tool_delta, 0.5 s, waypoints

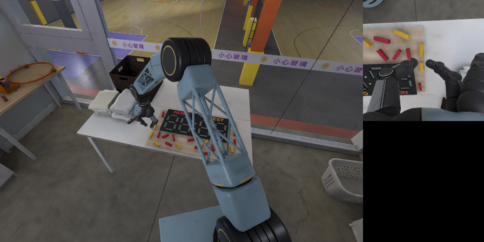R -218 810 727, 0 100 0, -95 0 32, 19, tips 0 -27 175, 30 122 160, 0 16 176, -30 122 160. Camera 929, 0 73 68, 100 0 0

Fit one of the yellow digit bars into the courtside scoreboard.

R500503503500499501487t500507499i500502498m500497499r500502498
